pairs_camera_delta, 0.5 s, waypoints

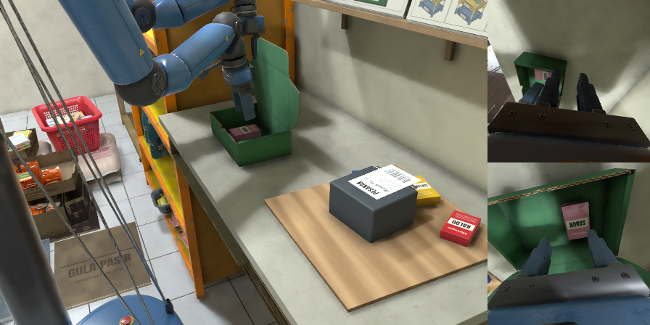R 3 -141 1167, 20 83 52, -35 -44 83, 62. L 17 -302 1283, 8 96 28, 93 -17 31, 31. Base. Camera 1401, -6 -87 -48

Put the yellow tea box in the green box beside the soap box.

R: position x=+52 y=+68 z=-160 rotation rx=+0.5 ry=+3.9 rz=+0.2 grip=+32 | L: position x=+0 y=+0 z=-1 rotation rx=+0.1 ry=+0.0 rz=+0.0 | base forward=+0 left=+0 turn_left=+0.0
